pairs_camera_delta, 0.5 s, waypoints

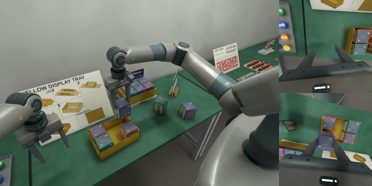R -94 54 771, 0 79 62, -82 36 -46, 67. L -344 239 601, 0 79 61, 72 -42 54, 84. Base. Camera 1503, 0 -79 -61

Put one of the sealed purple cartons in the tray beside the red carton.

R: position x=-7 y=+13 z=-7 rotation rx=-0.3 ry=-0.2 rz=+0.2 grip=-2 | L: position x=+1 y=+0 z=+0
